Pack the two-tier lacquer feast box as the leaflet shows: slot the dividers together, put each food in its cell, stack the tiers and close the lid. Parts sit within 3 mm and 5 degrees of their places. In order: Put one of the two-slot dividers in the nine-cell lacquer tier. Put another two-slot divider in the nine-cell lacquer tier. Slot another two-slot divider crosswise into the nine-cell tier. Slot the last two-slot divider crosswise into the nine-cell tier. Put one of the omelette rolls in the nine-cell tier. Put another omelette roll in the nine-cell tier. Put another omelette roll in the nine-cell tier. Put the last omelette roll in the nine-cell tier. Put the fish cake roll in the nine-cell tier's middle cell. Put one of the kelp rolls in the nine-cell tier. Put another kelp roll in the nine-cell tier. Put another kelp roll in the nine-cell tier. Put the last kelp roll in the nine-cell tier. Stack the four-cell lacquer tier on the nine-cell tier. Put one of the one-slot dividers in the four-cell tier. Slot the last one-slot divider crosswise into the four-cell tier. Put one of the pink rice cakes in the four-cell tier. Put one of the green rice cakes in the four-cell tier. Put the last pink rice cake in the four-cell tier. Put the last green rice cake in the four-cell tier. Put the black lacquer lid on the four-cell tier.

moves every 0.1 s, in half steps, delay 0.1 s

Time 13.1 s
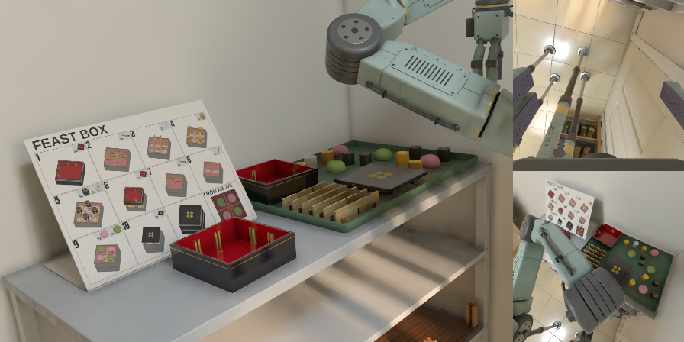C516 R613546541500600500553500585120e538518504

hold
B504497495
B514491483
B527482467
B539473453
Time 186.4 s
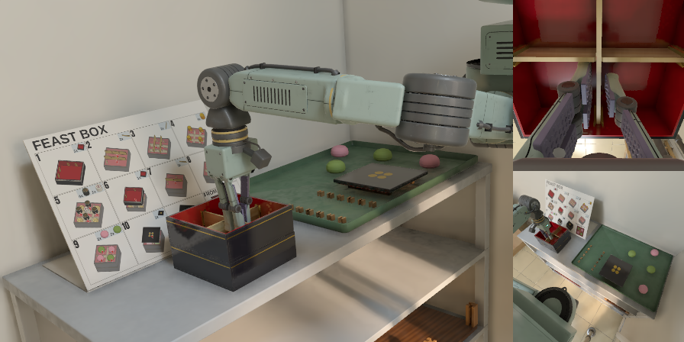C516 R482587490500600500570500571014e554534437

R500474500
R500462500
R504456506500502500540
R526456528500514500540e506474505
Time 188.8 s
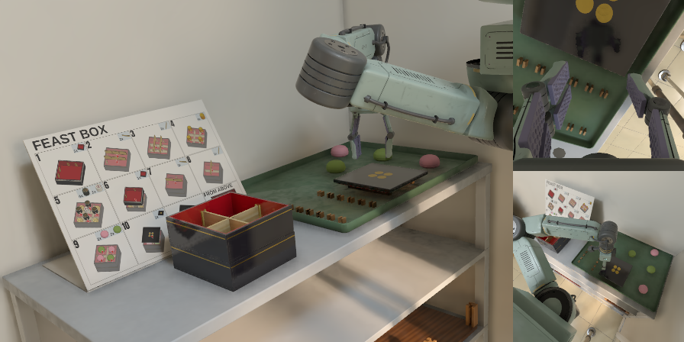C516 R558581569500600499591500459060e525524486

R579508582500536498500
R579508584500536498500
R579508582502536500500
R581510582502536500500e524496624
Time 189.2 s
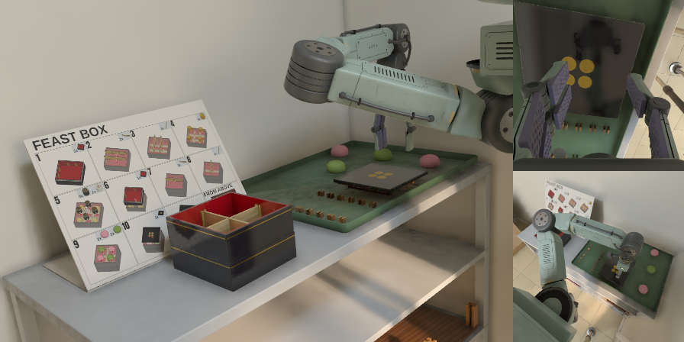C516 R575582587500600499577499437060e522526515

R579512582502536500500e532498618
R577514580502536500500e537506613
R573520576502534498500e541512603
R559528563502528498500
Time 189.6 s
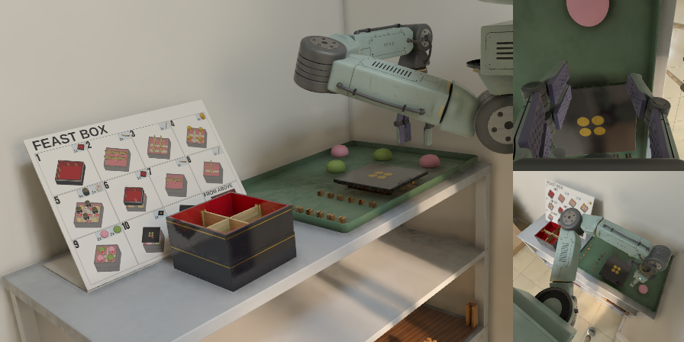C516 R592585604500600499558499418060e528527541

R544534547502522500500
R524534526502514500500
R507530509
R498518502
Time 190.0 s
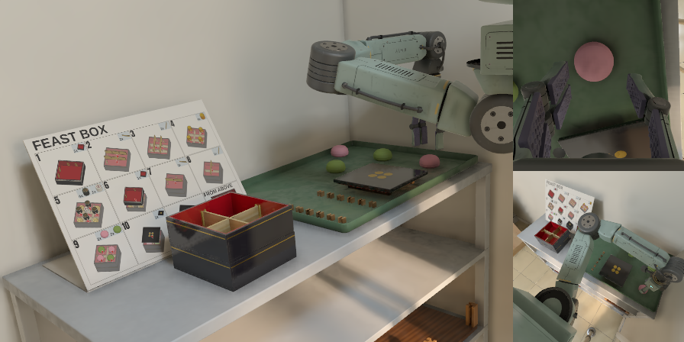C516 R603591614500600499543499410060e534530556

hold
hold
hold
hold
R500514504
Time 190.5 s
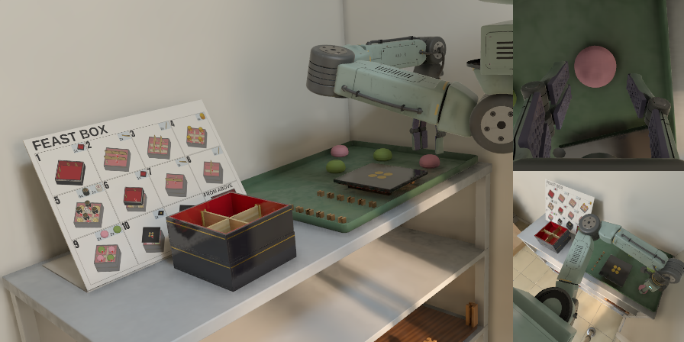C516 R602594614500600499543499410060e534532556

R501528508502500502490e502506506
R501534508e503510508
R500528502e500508504
R500516500
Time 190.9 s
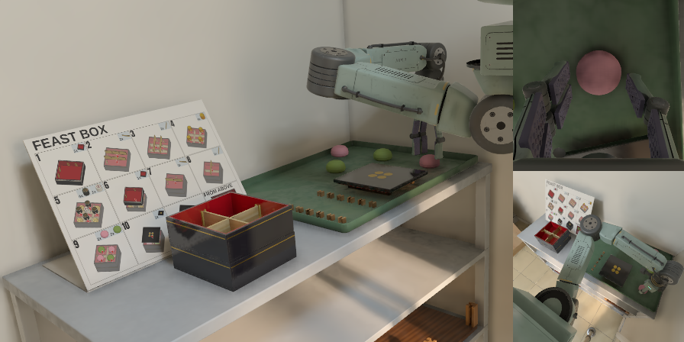C516 R602598616499600500543500410056e534533557

hold
hold
R500500500500500500497
hold
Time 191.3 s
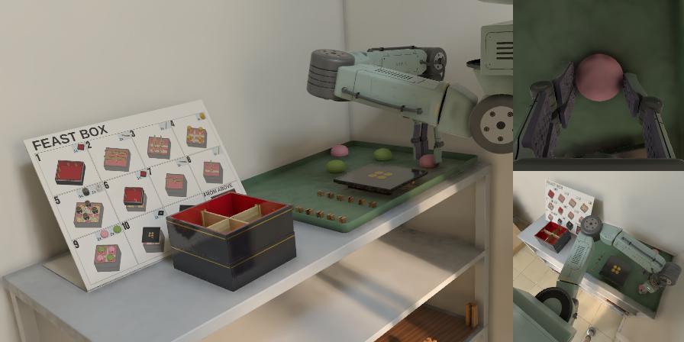C516 R602600616500600500543501410050e534534557

R500500500500500500494
hold
hold
hold
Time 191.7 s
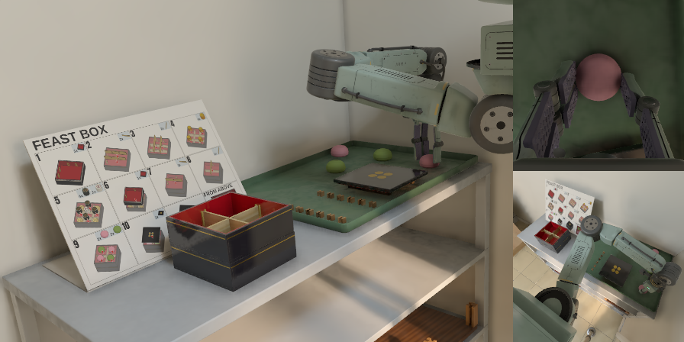C516 R602600616500600500543501410045e534534557

hold
hold
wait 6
R502486500
R502472500
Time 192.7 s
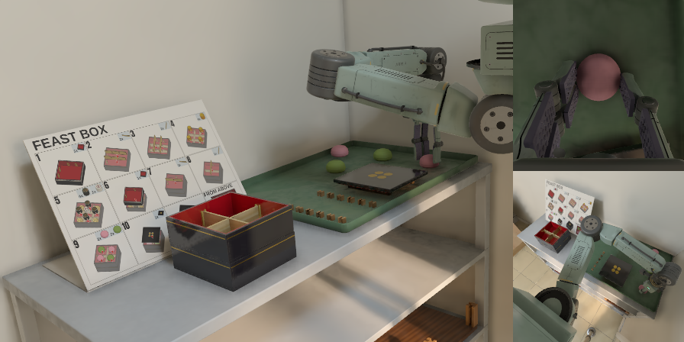C516 R602600616500600500543501410044e534534557

R502476500
hold
hold
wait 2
R500476498500502500500
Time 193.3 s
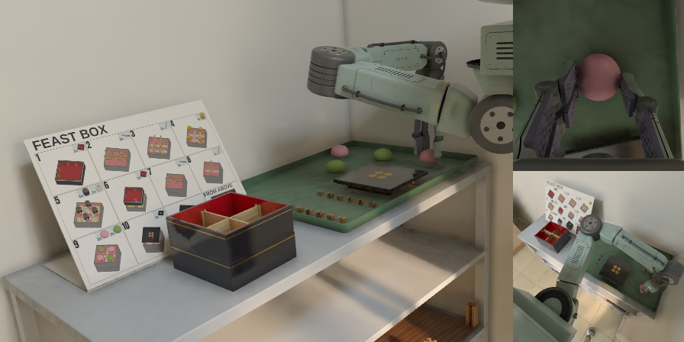C516 R603596616499600500543501410044e534533557

R498452498
R491426493500504500500e501466482
R485416485500506500500e498462474
R474408472500506500500e491462459
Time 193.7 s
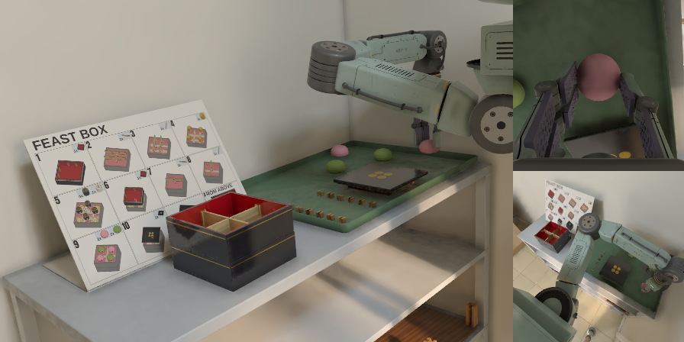C516 R602588615500600501542501409044e534529555

R462408459500506500500e481468445
R447422444498508500500e472478430
R436440431498508500500e465490417
R427464422498508500500e460506405
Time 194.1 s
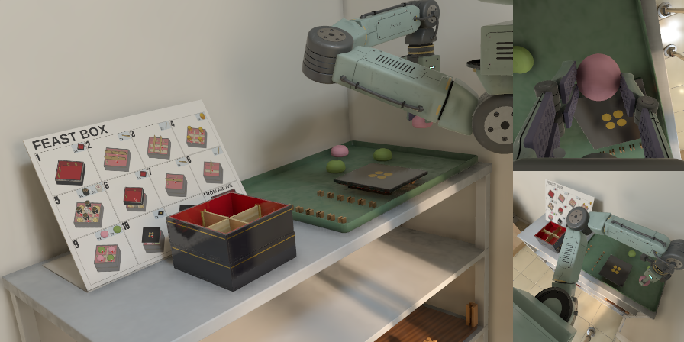C516 R595569607500600501537501407044e531522544

R423478418498506500500e459520397
R421492416498506500500e463530395
R421498418498508500500e474518384
R421500416498508500500e485508371
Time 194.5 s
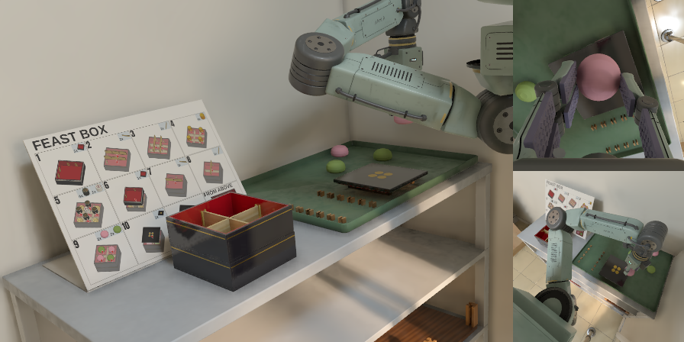C516 R579564590500600501533501405044e523526523

R421500414498506500500e499500364
R421502414498506500500e509502367
R421502416498508500500e519502370
R421502416498508500500e530504373
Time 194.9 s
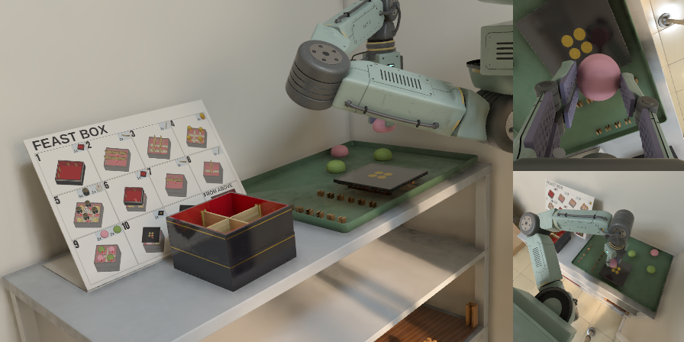C516 R563564573500600501528501404044e522527495

R421500416498506500500e542496378
R421500416498506500500e552492381
R421500414500506502500e557496391
R423500416500508502500e562492405
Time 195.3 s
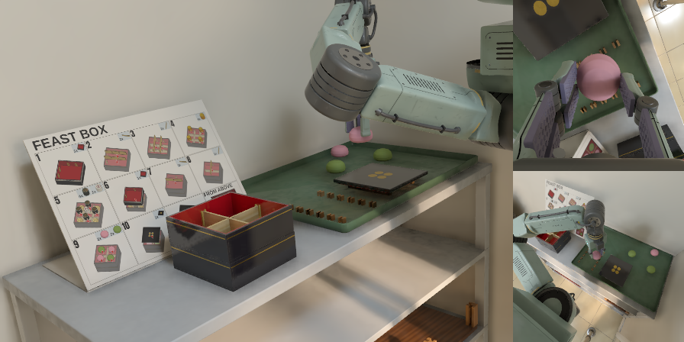C516 R546564555501600500523500403044e530527469

R421500416498508500500e557498417
R421500418498506500500e559494431
R419500416498506502500e553500439
R421500416500506502500e556490449
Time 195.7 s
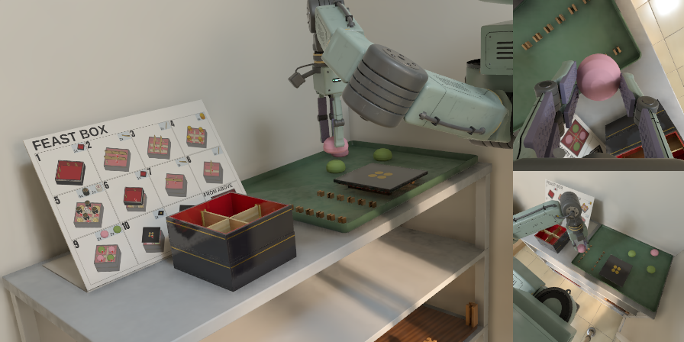C516 R530564538501600501518500402044e543527451

R421500416500506502500e545500458
R423500418498506502500e532508469
R421500418498508500500e532494475
R421500416498508500500e529492482
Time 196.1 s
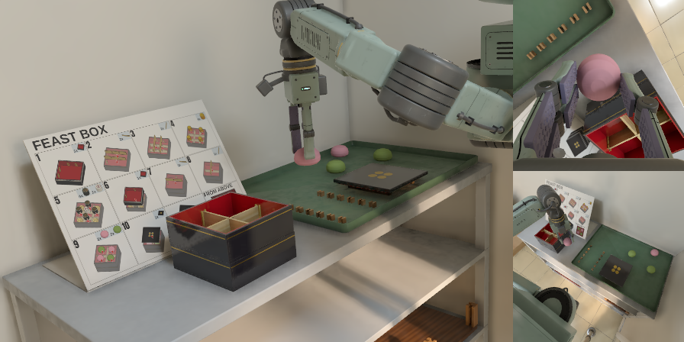C516 R514564520500600501513500401044e552527442

R421500416500506502500e517504487
R421502420500506502500e505516490
R419504418498506502500e506498496
R423508420498508502500e504486502
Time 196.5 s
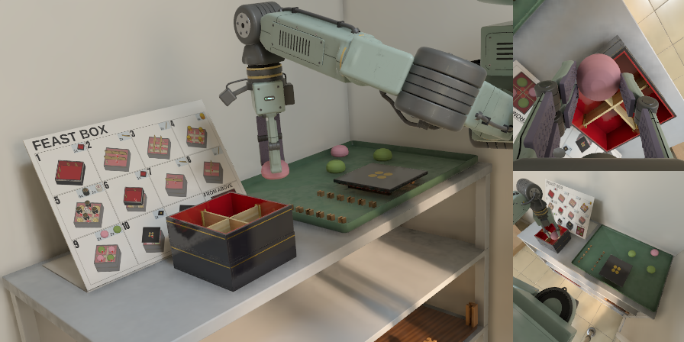C516 R497564502501600501508501400044e556528438

R425512422498506502500e496496504
R430520428498506502500e490512503
R443528442498506502500e486520503
R461532463e488520501
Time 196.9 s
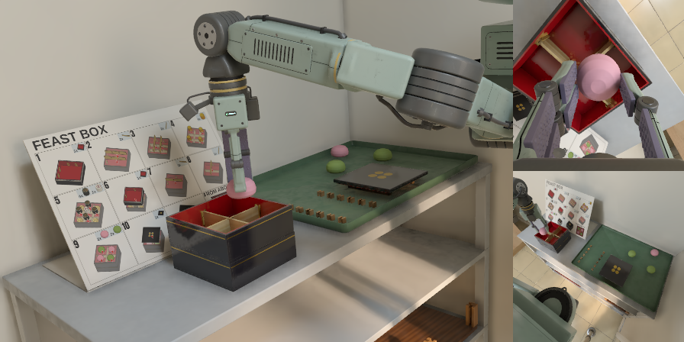C516 R482567485501600500503500400044e556528439

R476534480500502502500e492518499
R490522495
hold
hold
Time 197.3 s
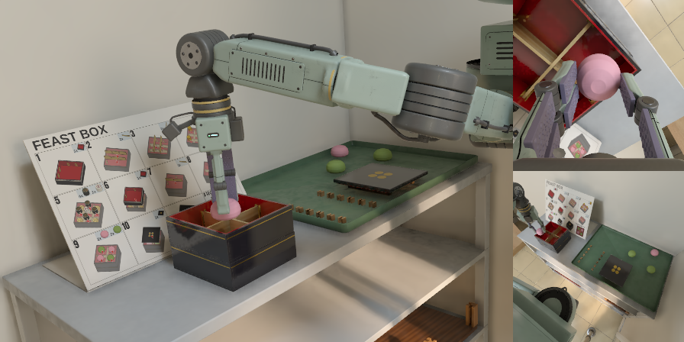C516 R477573480501600501501501400044e554532438

hold
hold
hold
R500518500
R500536502498500500500
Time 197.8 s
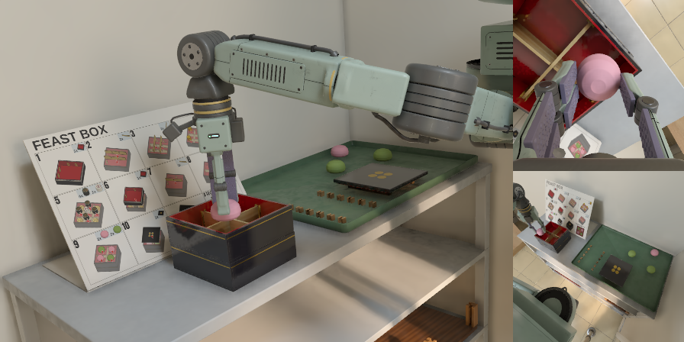C516 R477573480500600500501500400044e554532438

R500552500
R500554502e500522494
R500546500e501518494
R500534500500500500505e500514496
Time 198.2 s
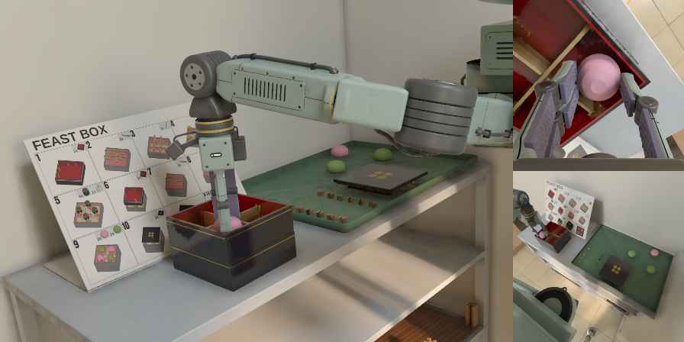C516 R477582480500600499501499400044e554536437

R500518500
hold
hold
hold
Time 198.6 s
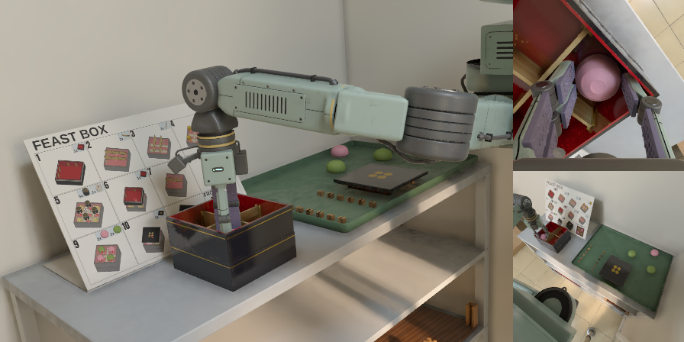C516 R477587480500600499501499400049e554538436

R498492500
R500484500500502500484
R500484500
hold
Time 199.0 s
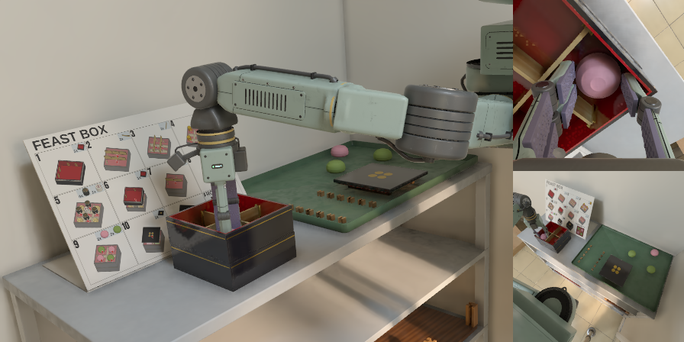C516 R477585480500600499500499400046e554538436

hold
hold
hold
R500502502
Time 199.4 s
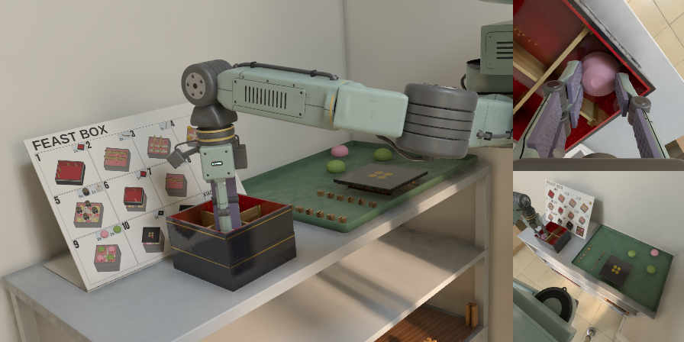C516 R477584480500600499500499400034e554538437

R499502508
R499502514500500500503
hold
hold
hold
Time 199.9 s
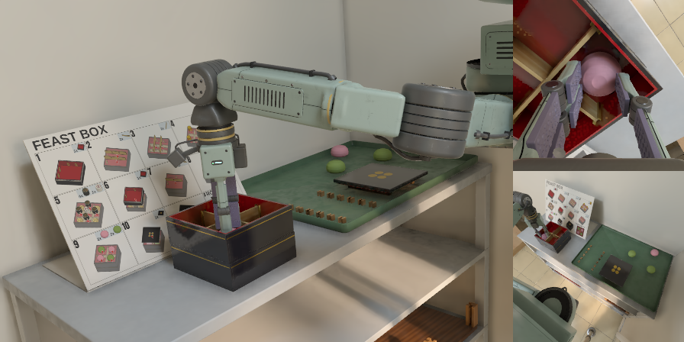C516 R477584482500600499500499400037e553538437

hold
hold
R500490502
R500480502
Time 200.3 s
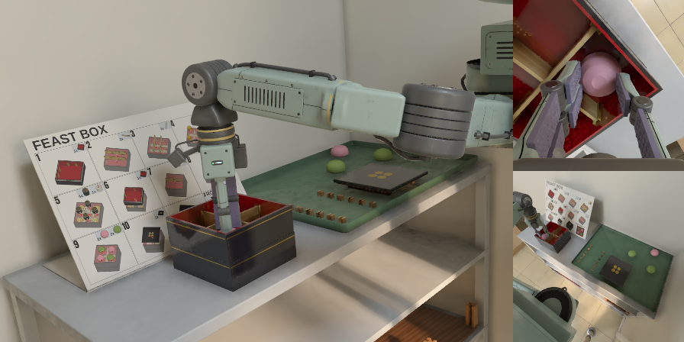C516 R477584482500600499500499400037e554538437

R498468502
R502464506500500500523e500478506
R515462531e499472510
R529466562e495476512
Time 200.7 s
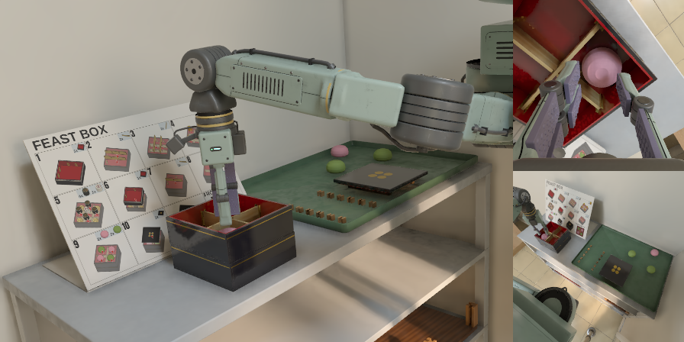C516 R477578483500600499500499400041e553535438

R539480587e489482515
R544494599e485486517
R549502602e480488522
R549504602e476492524
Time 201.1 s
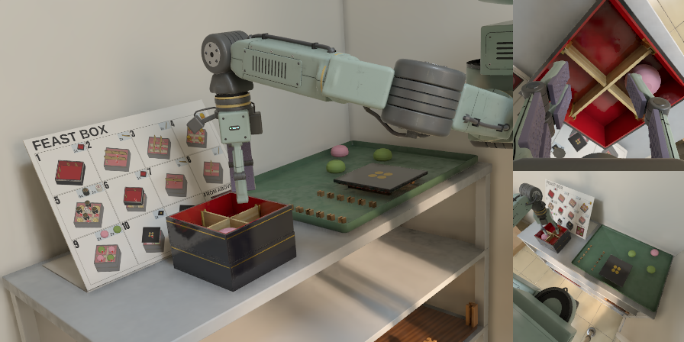C516 R485574501500600499500499400060e551530441

R547506605502500500500e472492528
R547510603e469490535
R546510601e467490539
R549510602e464490545
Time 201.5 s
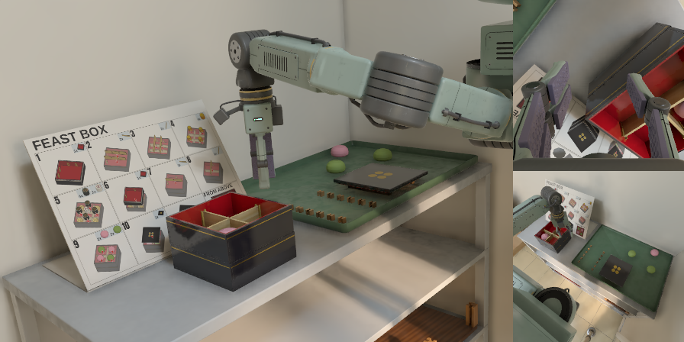C516 R495576522500600499500499400060e546528447

R549508604e460488553
R546508601e462488555
R547510603e461488563
R549510604e462488569
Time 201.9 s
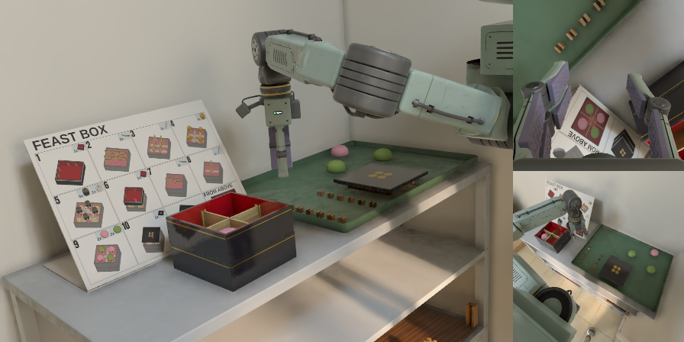C516 R505578544500600499500499400060e538525458

R547508603
R546508601e454520578
R547510603
R549510604
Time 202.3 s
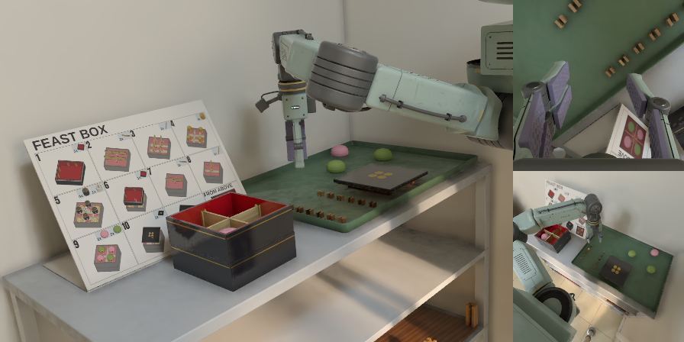C516 R515580565500600499500499400060e529525474

R546508601502500500500e475498590
R548508600e482494594
R546510601e488494595
R547510603e494494601
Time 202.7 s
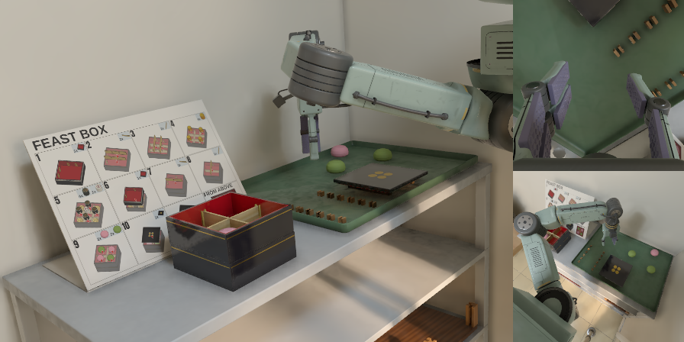C516 R525582587500600500500500400060e523526494

R547510603e498500602
R546512601e502506600
R546516599e508508600
R544522593e512512593
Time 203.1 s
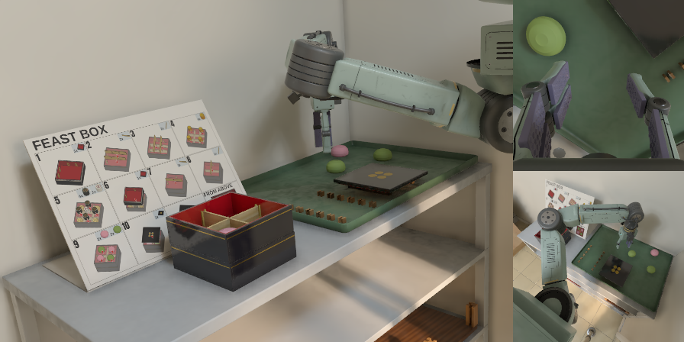C516 R535584608500600500500500400060e522526516

R534528575e512516575
R525534558e509518555
R513536531e502518528
R503530510e496516504
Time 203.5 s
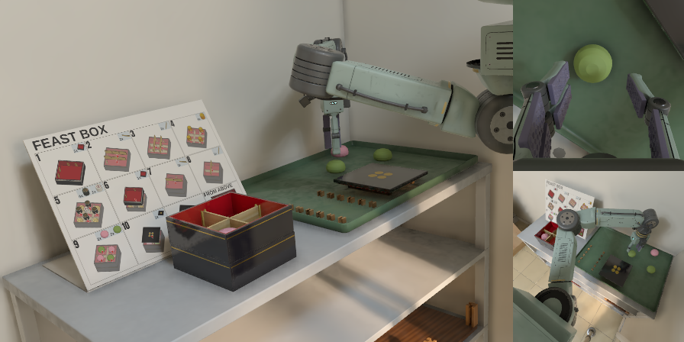C516 R541590623500600500500500400060e524529533

R500518500e498506496
Re498504496
hold
hold
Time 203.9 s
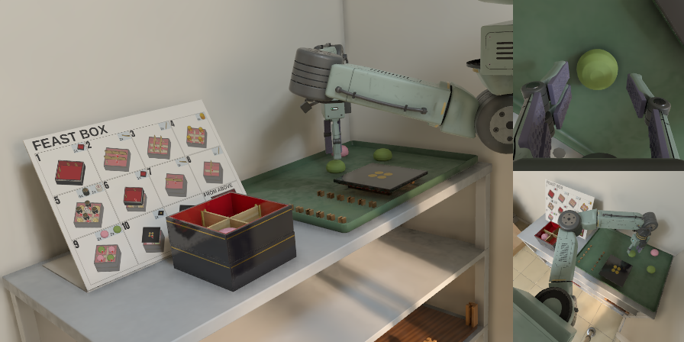C516 R542593624500600500500500400060e524530535

R498516500
R498532502500500500490
R498536504
R500528502e500506506
